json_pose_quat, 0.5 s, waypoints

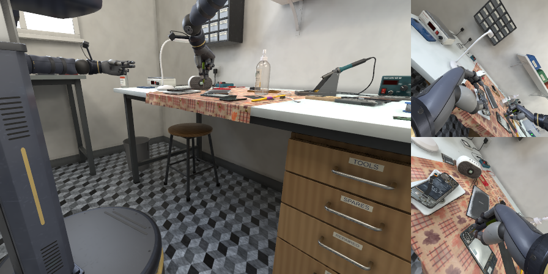R 545 -161 845, 8 -5 -100, 98 17 7, 2, tips 15 37 124, 25 54 126, 6 55 125, -10 43 56, -22 42 51. L 471 229 904, 29 -96 0, -96 -29 0, 35, tips 15 -22 124, 24 -72 125, 6 -72 125, -10 -40 66, -22 -39 59. Base. Camera -283 -670 856, 82 49 -29, 52 -86 0
{"right": {"position": [0.545, -0.161, 0.845], "rotation": [0.044, 0.644, 0.764, 0.006], "gripper": 0.002, "thumb": [0.015, 0.037, 0.124], "index": [0.025, 0.054, 0.126], "middle": [0.006, 0.055, 0.125], "ring": [-0.010, 0.043, 0.056], "little": [-0.022, 0.042, 0.051]}, "left": {"position": [0.471, 0.229, 0.904], "rotation": [0.420, 0.568, -0.422, 0.568], "gripper": 0.035, "thumb": [0.015, -0.022, 0.124], "index": [0.024, -0.072, 0.125], "middle": [0.006, -0.072, 0.125], "ring": [-0.010, -0.040, 0.066], "little": [-0.022, -0.039, 0.059]}, "base": [0.000, 0.000, 0.000]}

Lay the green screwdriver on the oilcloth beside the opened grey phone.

{"right": {"position": [0.553, -0.102, 0.822], "rotation": [0.023, 0.570, 0.821, -0.006], "gripper": 0.000, "thumb": [0.016, 0.051, 0.119], "index": [0.022, 0.046, 0.123], "middle": [0.006, 0.048, 0.122], "ring": [-0.011, 0.042, 0.056]}, "left": {"thumb": [0.016, -0.022, 0.124], "index": [0.024, -0.071, 0.125], "little": [-0.021, -0.039, 0.059]}}
